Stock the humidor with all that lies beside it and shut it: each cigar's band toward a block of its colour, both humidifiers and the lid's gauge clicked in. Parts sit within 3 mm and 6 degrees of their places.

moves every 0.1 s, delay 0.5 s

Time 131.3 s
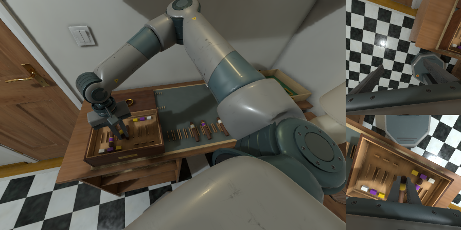C550 R443623321501600500409501458018e510528370 L361584262500600500580500560128e362492180 E463550

hold
R501499500500500500500
hold
R501500500
R502506500
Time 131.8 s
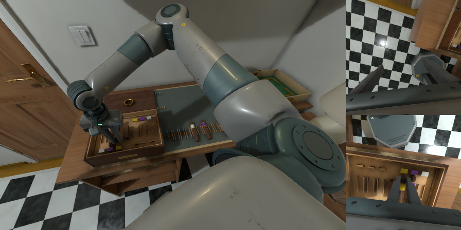C550 R438627318500600500402500480018e502532367 L361584262500600500580500560128e362492180 E463550

R502512500
R502515500
R502513500
R502508500e497504499
hold
hold
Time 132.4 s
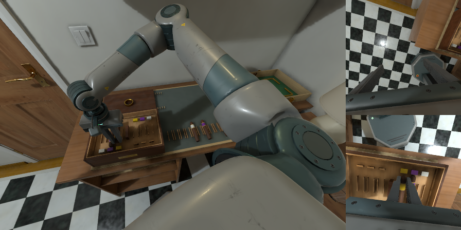C550 R438627318500600500402500480018e501532367 L361584262500600500580500560128e362492180 E463550

R501499500
hold
hold
hold
hold
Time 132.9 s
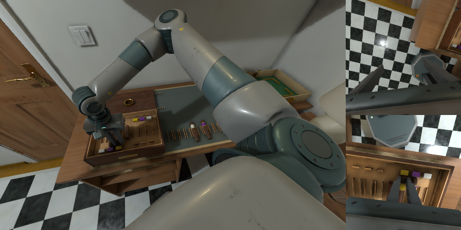C550 R438632318500600500402500480018e501535367 L361584262500600500580500560128e362492180 E463550

R502499500
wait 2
R502500500500500500504
hold
R502492500
R501478500
R509468503500492500500
R524467508500477500500
R540475514500462500500
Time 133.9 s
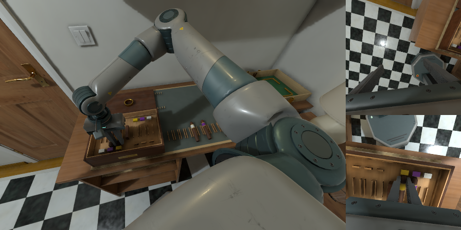C550 R438632319500600500402500480022e501535367 L361584262500600500580500560128e362492180 E463550

R549485518500452500500e551493517
R554492521500448500500e555497516
R554496521500446500500e556500514
R554496520500446500500e559502512
R554496520500446499500e560503510
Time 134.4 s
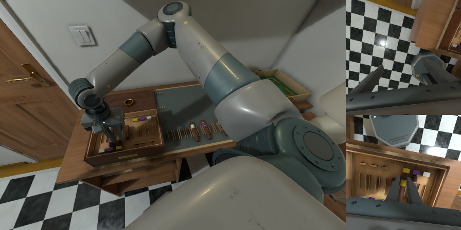C550 R440625320500600500404500471022e505530368 L361584262500600500580500560128e362492180 E463550

R555496520500446499500e562503507
R555497520500446499500e563504504
R555498520500446500500e567506501
R555499520500446500500e567507497
R555502520500445500500e569511494
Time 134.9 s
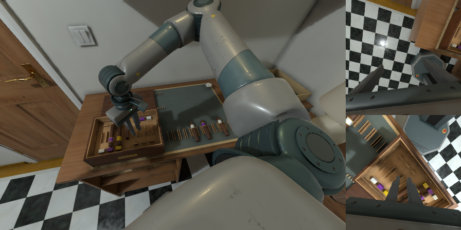C550 R461620328500600500447500415022e527528374 L361584262500600500580500560128e361492180 E463550

R554507520500445499500e568514492
R554512520501445499500e565516488
R554516520501446499500e566519485
R554518520501446500500e567520480
R554518520500446500500e567521475
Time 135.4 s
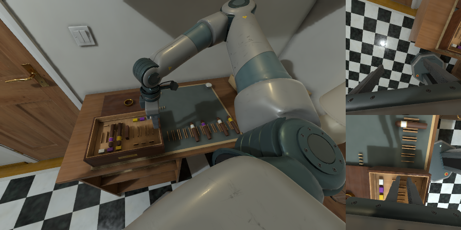C550 R483619336500600500521500402022e555530376 L360584262500600500580500560128e361492180 E463550

R554519520500446499500e564521472
R553518519500447499500e560520469
R545518516501454499500e547518473
R533520511501466499500e532514481
R519519506501480499500
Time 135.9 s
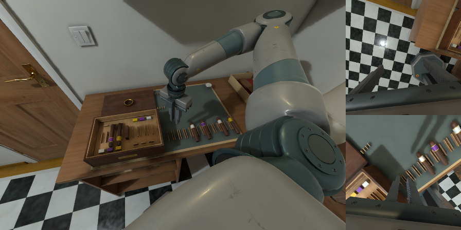C550 R505625345500600500584500446022e584537370 L360584262500600500580500560128e361492180 E463550

R509513503
hold
R501500499500499500500
hold
hold
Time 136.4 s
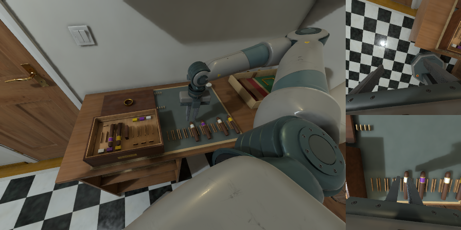C550 R524632352499600500599501512022e607545359 L360584262500600500580500560128e361492180 E463550

hold
hold
hold
R499499499
hold
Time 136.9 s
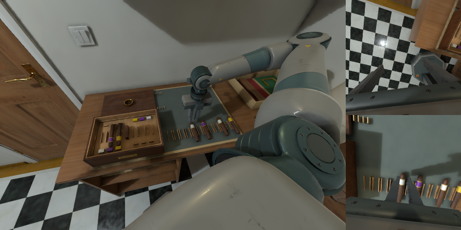C550 R527636353500600500598500520022e609546357 L360584262500600500580500560128e361492180 E463550

hold
hold
R500500499
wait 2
R500511499
R500522499
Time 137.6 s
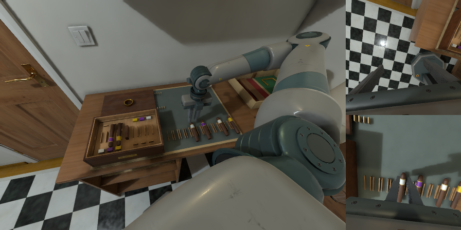C550 R526636353500600500598500520022e608546358 L360584262500600500580500560128e361492180 E463550

R500527499
R500524499e495511505
R500515499e497509503
hold
hold
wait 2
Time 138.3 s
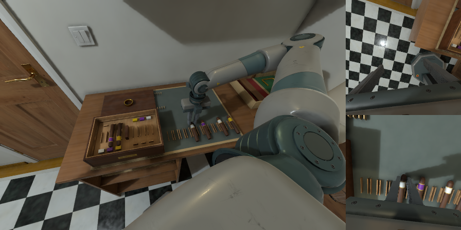C550 R526642353500600500598500520022e607548359 L360584262500600500580500560128e361492180 E463550

R500499499500500500497
R501499499500500500496
R501499499500500500497
hold
R500492499
R499480499500501500500
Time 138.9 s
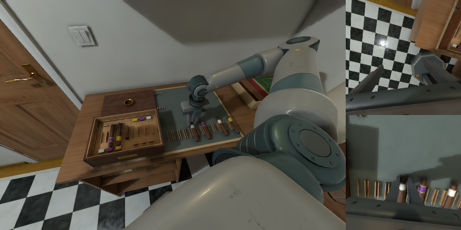C550 R526645353500600500598500520022e606550359 L360584262500600500580500560128e361492180 E463550

R489467496500509500500
R473458490500523500500
R456454484500536500500
R445453479500546500500e437472532
R439459477500551500500e428470533
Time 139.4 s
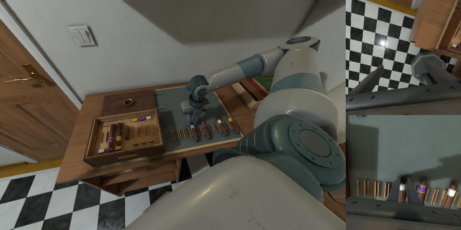C550 R526645353500600500598500520018e606550359 L360584262500600500580500560128e361492180 E463550

R437469476500553500500e421472530
R437480476500554500500e419479526
R437490476500555500500e418486521
R437496475499555501500e417491514
R437500476500555501500e418493509
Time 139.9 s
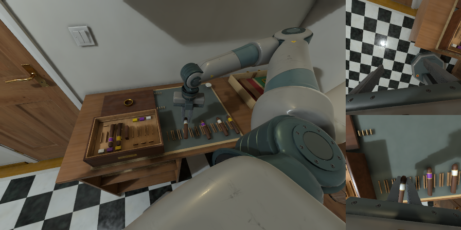C550 R514629349500600500599500486018e596544365 L360584262500600500580500560128e361492181 E463550

R437501475500554501500e421497505
R437502476500554501500e423498500
R437502476500555501500e425499495
R437503476500555501500
R437503476500555501500
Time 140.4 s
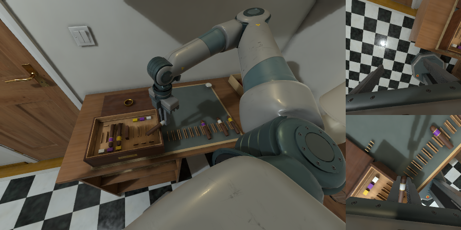C550 R488621340501600501562500421018e562535376 L360584262500600500580500560128e361492180 E463550

R437503476500554501500
R437503477500554501500
R438503477501554501500e437502478
R439503477501554501500e439501475
R440502478501553501500e443500473
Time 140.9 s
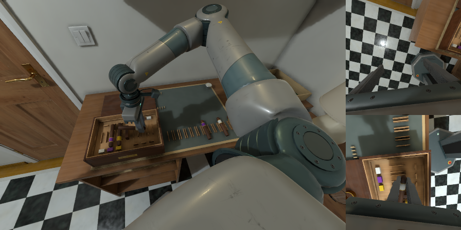C550 R462622330501600500488500401018e530533376 L361584262500600500580500560128e361492180 E463550

R448505480500546501500
R462510485500534501500
R478511491500520501500
R490508497500510501500
hold
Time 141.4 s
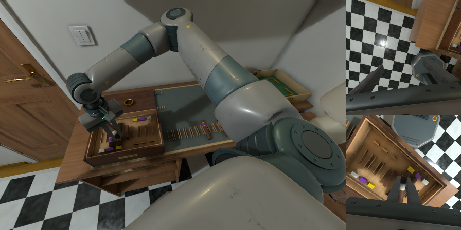C550 R436623320501600500422501437018e502534368 L361584262500600500580500560128e362492180 E463550

R501500500500501501500
hold
hold
hold
hold
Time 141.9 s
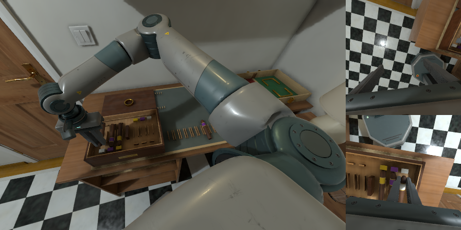C550 R420627315501600500402501479018e488536361 L361584262500600500580500560128e362492180 E463550

R502499500
R503499500
hold
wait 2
R502505501
R502511501
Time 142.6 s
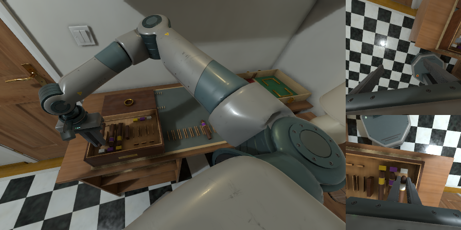C550 R420627315500600500402500480018e488537361 L361584262500600500580500560128e362492180 E463550

R502515500
R502514500
hold
hold
hold
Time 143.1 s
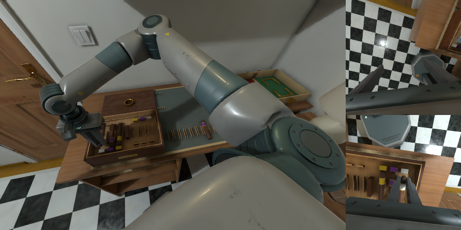C550 R420628315500600500402500480018e488537361 L361584262500600500580500560128e362492180 E463550

hold
R501500500
hold
R501500500500500500504
hold
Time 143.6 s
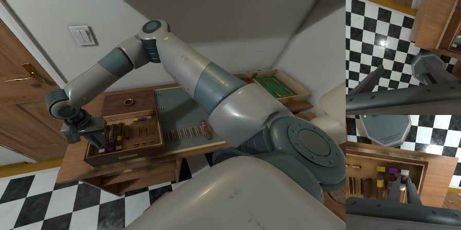C550 R421632315500600500402500480018e488540361 L361584262500600500580500560128e362492180 E463550

R501491500
R501477499
R511465503500493501500
R528461508500480500500
R548467516500466500500
R563478521500455500500
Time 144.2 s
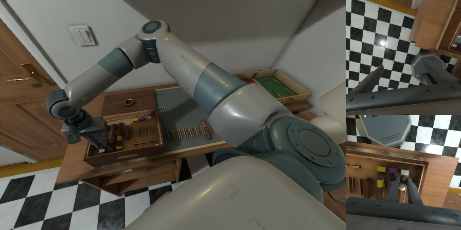C550 R421633315500600500402500480022e488540361 L361584262500600500580500560128e362492180 E463550

R572488524500449500500e567492528
R575493525500446500500
R576495524500445499500
R576495524500445499500
R576496525500445499500
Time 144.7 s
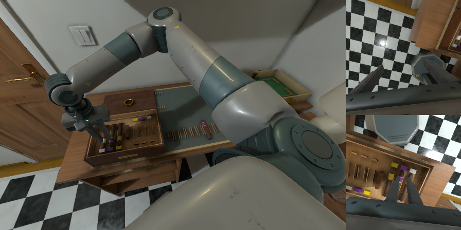C550 R430620318500600500410500457022e496533365 L361584262500600500580500560128e362492180 E463550

R576496525500445499500e585504509
R577497525500445499500e588504503
R576498525500445499500e590506497
R575503525500445499500e590511491
R574510524501446499500
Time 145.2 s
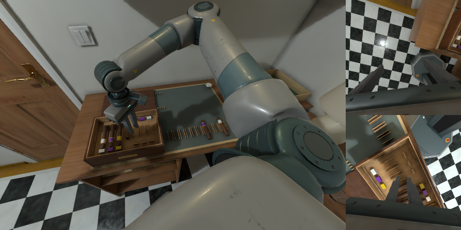C550 R460617328499600500465500406022e525531375 L361584262500600500580500560128e361492180 E463550

R573517523501447499500
R571519522500448499500
R569520522500449499500
R568519522500450499500
R567519522500451500500
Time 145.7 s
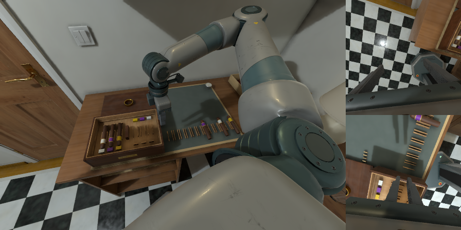C550 R490617339500600500542500409022e562534376 L360584262500600500580500560128e361492180 E463550

R566519521500451500500
R564519521501452500500
R554520517501460499500
R539522512501471499500
R521518507501483499500
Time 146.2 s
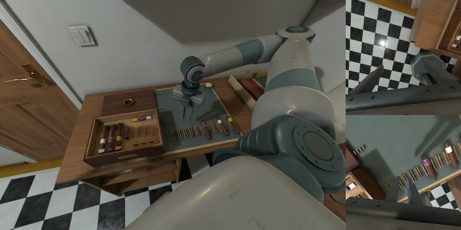C550 R519625349500600500592500461022e599544364 L360584262500600500580500560128e361492180 E463550

R509511503
hold
hold
hold
hold
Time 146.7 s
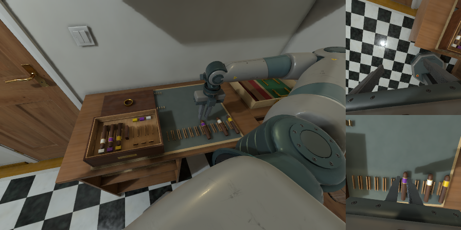C550 R541634356499600499599501517022e623552344 L360584262500600500580500560128e360492181 E463550

hold
R499499498
hold
R499499498
hold
